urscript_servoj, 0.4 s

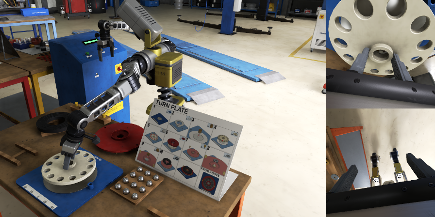R joints 112 17 -87 92 -69 98 -103, 403 -19 257, 0 0 -100, 0 -100 0, 110. L joints 77 126 -103 52 -54 67 -60, -3 778 82, 28 12 -95, -38 92 0, 51. Torso joints 416. Base. Camera -758 1421 793, 41 -80 -45, -89 -46 1
servoj([1.9461, 0.3017, -1.5196, 1.6054, -1.2037, 1.7148, -1.8016]) # right
rq_move(0) # right
servoj([1.3481, 2.1985, -1.7985, 0.9089, -0.9352, 1.1666, -1.0439]) # left
rq_move(136) # left
set_torso([0.416])
set_base([0.000, 0.000, 0.0000])

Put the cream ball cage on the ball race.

servoj([1.9455, 0.3031, -1.5197, 1.6064, -1.2040, 1.7144, -1.8021]) # right
servoj([1.3668, 2.1944, -1.8226, 0.9068, -0.9342, 1.1527, -1.0491]) # left
rq_move(159) # left
set_base([0.000, 0.000, 0.0005])
